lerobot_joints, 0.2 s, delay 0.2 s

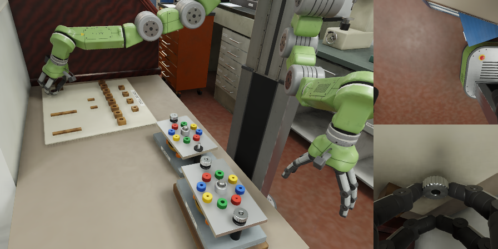R joints 20 47 16 26 137 78 114, 698 -513 38, 24 -44 -87, 88 48 0, 22, tips 19 -19 146, 18 19 146, -18 5 141, -18 -6 141. L joints 44 -22 74 62 117 151 163, 358 466 73, 0 0 -100, 0 -100 0, 126, tips 18 74 147, 18 -74 147, -18 -74 147, -18 74 147. Torso joints 758. Base. Camera 914 590 520, -57 -63 -53, -77 64 7
{"right_j1.pos": 20.3, "right_j2.pos": 46.7, "right_j3.pos": 15.6, "right_j4.pos": 26.3, "right_j5.pos": 137.0, "right_j6.pos": 78.4, "right_j7.pos": 113.7, "right_grip.pos": 17, "right_thumb_x.pos": 18.8, "right_thumb_y.pos": -18.7, "right_thumb_z.pos": 146.4, "right_index_x.pos": 18.4, "right_index_y.pos": 18.9, "right_index_z.pos": 146.3, "right_middle_x.pos": -18.4, "right_middle_y.pos": 5.3, "right_middle_z.pos": 141.1, "right_ring_x.pos": -18.4, "right_ring_y.pos": -6.2, "right_ring_z.pos": 141.3, "left_j1.pos": 44.3, "left_j2.pos": -22.1, "left_j3.pos": 74.4, "left_j4.pos": 61.7, "left_j5.pos": 117.1, "left_j6.pos": 151.4, "left_j7.pos": 162.7, "left_grip.pos": 100, "left_thumb_x.pos": 18.4, "left_thumb_y.pos": 74.0, "left_thumb_z.pos": 146.6, "left_index_x.pos": 18.4, "left_index_y.pos": -74.1, "left_index_z.pos": 146.5, "left_middle_x.pos": -18.4, "left_middle_y.pos": -74.1, "left_middle_z.pos": 146.5, "left_ring_x.pos": -18.4, "left_ring_y.pos": 74.1, "left_ring_z.pos": 146.5, "t1.pos": 757.5, "forward.pos": 0.0, "left.pos": 0.0, "turn_left.pos": 0.0}

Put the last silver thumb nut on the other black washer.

{"right_j1.pos": 20.3, "right_j2.pos": 44.6, "right_j3.pos": 19.7, "right_j4.pos": 28.0, "right_j5.pos": 135.9, "right_j6.pos": 82.9, "right_j7.pos": 110.6, "right_grip.pos": 5, "right_thumb_x.pos": 18.8, "right_thumb_y.pos": -2.4, "right_thumb_z.pos": 140.4, "right_index_x.pos": 18.4, "right_index_y.pos": -3.0, "right_index_z.pos": 138.3, "right_middle_x.pos": -18.4, "right_middle_y.pos": -0.5, "right_middle_z.pos": 139.4, "right_ring_x.pos": -18.4, "right_ring_y.pos": 0.8, "right_ring_z.pos": 139.3, "left_j1.pos": 44.3, "left_j2.pos": -22.1, "left_j3.pos": 74.4, "left_j4.pos": 61.7, "left_j5.pos": 117.1, "left_j6.pos": 151.4, "left_j7.pos": 162.7, "left_grip.pos": 100, "left_thumb_x.pos": 18.4, "left_thumb_y.pos": 74.0, "left_thumb_z.pos": 146.6, "left_index_x.pos": 18.4, "left_index_y.pos": -74.1, "left_index_z.pos": 146.5, "left_middle_x.pos": -18.4, "left_middle_y.pos": -74.1, "left_middle_z.pos": 146.5, "left_ring_x.pos": -18.4, "left_ring_y.pos": 74.1, "left_ring_z.pos": 146.5, "t1.pos": 757.6, "forward.pos": 0.1, "left.pos": 0.0, "turn_left.pos": 0.0}
